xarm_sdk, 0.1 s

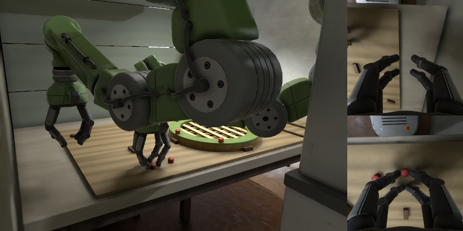R 391 92 29, 0 0 -100, 0 100 0, 17, tips 19 -16 147, 18 17 147, -18 6 148, -18 -8 147. L 446 293 113, 0 0 -100, 0 100 0, 24, tips 19 20 146, 18 -20 147, -18 -20 146, -18 20 147. Base. Camera -240 411 350, 82 -51 -25, -52 -85 3
right.set_servo_cartesian([391.1, 91.7, 29.5, 179.8, 0.0, -180.0])
right.set_gripper_position(111)
right.move_thumb(18.9, -16.0, 146.8)
right.move_index(18.4, 16.5, 147.0)
right.move_middle(-18.4, 6.0, 147.5)
right.move_ring(-18.4, -8.0, 147.2)
left.set_servo_cartesian([445.6, 293.5, 112.7, -180.0, 0.2, 180.0])
left.set_gripper_position(162)
left.move_thumb(18.5, 19.9, 146.4)
left.move_index(18.4, -20.1, 146.8)
left.move_middle(-18.4, -19.9, 146.4)
left.move_ring(-18.4, 19.9, 146.6)
base.move(0.0, 0.0, 0.0)

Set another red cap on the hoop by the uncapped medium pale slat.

right.set_servo_cartesian([391.1, 91.7, 29.4, 179.8, 0.1, -180.0])
right.set_gripper_position(0)
right.move_thumb(18.9, -10.0, 144.8)
right.move_index(18.4, 7.5, 144.0)
right.move_middle(-18.4, -2.0, 143.5)
right.move_ring(-18.4, -1.0, 143.2)
left.set_servo_cartesian([445.4, 293.5, 112.7, -179.9, 0.2, 180.0])
left.set_gripper_position(165)
left.move_thumb(18.5, 20.5, 146.5)
left.move_index(18.4, -21.0, 147.2)
left.move_middle(-18.4, -19.2, 146.2)
left.move_ring(-18.4, 19.6, 146.7)
